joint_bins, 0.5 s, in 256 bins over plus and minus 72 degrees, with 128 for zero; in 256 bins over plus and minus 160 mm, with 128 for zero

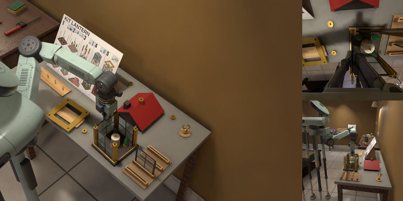R joints -39 109 77 127 67 89 -79, 540 -173 139, 0 0 -100, -20 -98 0, 2. Torso joints 617. Base. Camera -303 -812 1504, 59 30 -75, 54 -84 8

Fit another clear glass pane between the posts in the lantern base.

128 126 130 129 131 127 127 0 128 128 128 128
